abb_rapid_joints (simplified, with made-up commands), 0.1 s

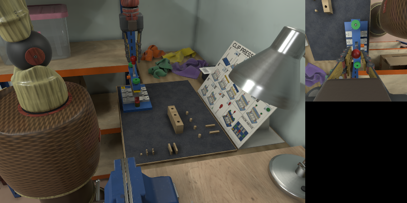R joints -30 -12 29 117 0 45 118, 365 193 186, 1 0 -100, -100 -4 -1, 27. Torso joints 251. Camera 309 -720 551, 13 83 -55, 99 -15 0
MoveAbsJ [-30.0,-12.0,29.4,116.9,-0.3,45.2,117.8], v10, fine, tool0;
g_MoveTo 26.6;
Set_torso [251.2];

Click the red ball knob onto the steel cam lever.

MoveAbsJ [-30.1,-11.1,30.5,117.2,-0.2,43.5,117.8], v80, fine, tool0;
g_MoveTo 18.1;
Set_torso [250.2];
